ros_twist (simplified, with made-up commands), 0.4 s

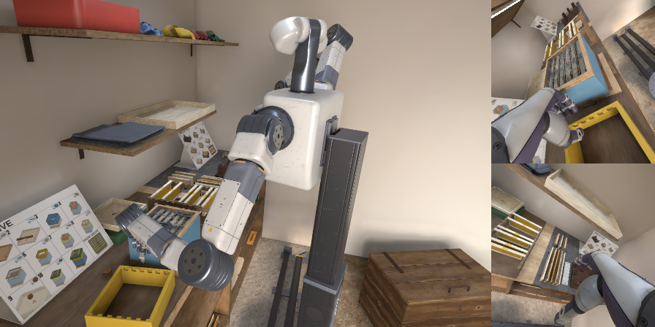R 412 -469 462, 0 0 -100, 100 0 0, 96, tips 15 -12 123, 21 106 124, 4 106 125, -13 107 122, -28 104 102. L 427 318 160, 5 7 -100, -54 84 4, 32, tips 15 -23 124, 21 -70 125, 4 -70 125, -13 -71 122, -28 -72 110. Base. Camera -261 893 835, 45 -82 -36, -87 -50 5

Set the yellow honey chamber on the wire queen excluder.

right_twist: {linear: {x: 0.000, y: 0.000, z: 0.000}, angular: {x: 0.00, y: 0.00, z: 0.00}}
right_gripper: {position: 0.096}
right_thumb: {thumb_x: 0.000, thumb_y: 0.000, thumb_z: 0.000}
right_index: {index_x: 0.000, index_y: 0.000, index_z: 0.000}
right_middle: {middle_x: 0.000, middle_y: 0.000, middle_z: 0.000}
right_ring: {ring_x: 0.000, ring_y: 0.000, ring_z: 0.000}
right_little: {little_x: 0.000, little_y: 0.000, little_z: 0.000}
left_twist: {linear: {x: 0.031, y: -0.025, z: -0.089}, angular: {x: 0.21, y: 0.29, z: -0.40}}
left_gripper: {position: 0.032}
left_thumb: {thumb_x: 0.000, thumb_y: 0.000, thumb_z: 0.000}
left_index: {index_x: 0.000, index_y: 0.000, index_z: 0.000}
left_middle: {middle_x: 0.000, middle_y: 0.000, middle_z: 0.000}
left_ring: {ring_x: 0.000, ring_y: 0.000, ring_z: 0.000}
left_little: {little_x: 0.000, little_y: 0.000, little_z: 0.000}
cmd_vel: {linear: {x: 0.000, y: 0.000}, angular: {z: 0.000}}
